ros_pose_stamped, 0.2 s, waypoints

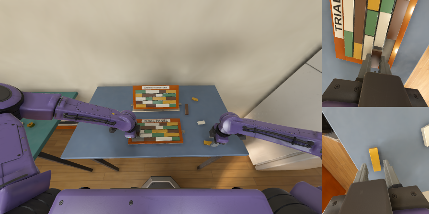R 359 -303 51, 0 0 -100, 99 -16 0, 40. L 404 157 49, 15 0 -99, -99 -2 -15, 22. Base. Head 0 52. Camera 126 0 665, 62 0 -78, 0 -100 0
right_pose: {position: {x: 0.3594, y: -0.3027, z: 0.0507}, orientation: {x: 0.760, y: 0.650, z: -0.001, w: 0.001}}
right_gripper: {position: 0.0400}
left_pose: {position: {x: 0.4039, y: 0.1571, z: 0.0485}, orientation: {x: -0.713, y: 0.698, z: -0.052, w: 0.052}}
left_gripper: {position: 0.0220}
base: {forward: 0.0000, left: 0.0000, turn_left: 0.000}
head: {pan: 0.001, tilt: 0.902}

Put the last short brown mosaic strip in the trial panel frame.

right_pose: {position: {x: 0.3595, y: -0.3037, z: 0.0386}, orientation: {x: 0.760, y: 0.650, z: -0.001, w: 0.001}}
left_pose: {position: {x: 0.4050, y: 0.1561, z: 0.0394}, orientation: {x: -0.712, y: 0.699, z: -0.048, w: 0.048}}
left_gripper: {position: 0.0140}
base: {forward: 0.0001, left: 0.0000, turn_left: 0.000}
head: {pan: 0.004, tilt: 0.900}
